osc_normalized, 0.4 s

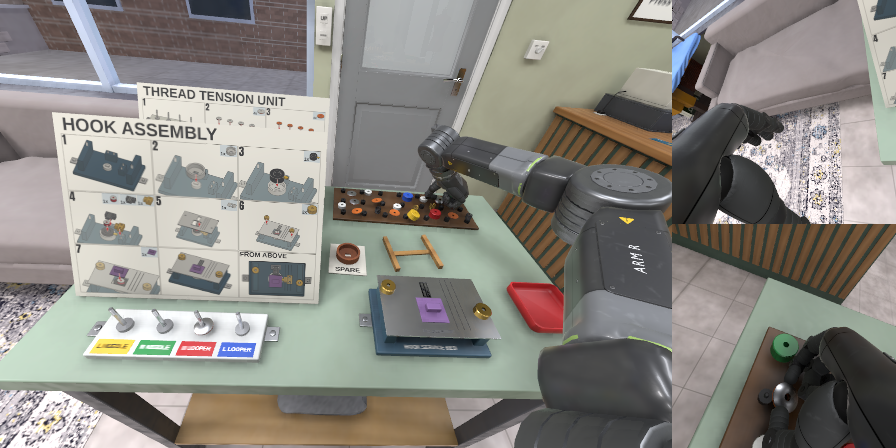R 528 -635 9, 32 -8 -94, -55 -83 -12, 13, tips 17 26 106, 18 64 107, 6 43 72, -9 40 64, -21 39 58. L 419 368 312, 0 0 -100, -100 0 0, 96, tips 15 12 123, 21 -106 124, 4 -106 125, -13 -107 122, -28 -104 102. Base. Head -29 32. Camera 153 -44 415, 65 -41 -64, -48 -88 8

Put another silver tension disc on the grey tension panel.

[-0.062, 0.196, 0.236, -0.061, 0.068, 0.239, 0.83, 0.005, 0.017, -0.001, -0.001, -0.016, -0.004, 0.000, 0.000, -0.023, 0.000, 0.003, -0.010, -0.001, 0.000, -0.018, -0.002, -0.001, 0.001, 0.000, 0.000, 0.000, -1.00, 0.000, 0.000, 0.000, 0.000, 0.000, 0.000, 0.000, 0.000, 0.000, 0.000, 0.000, 0.000, 0.000, 0.000, 0.000, 0.000, 0.000, 0.000, 0.000, 0.000]
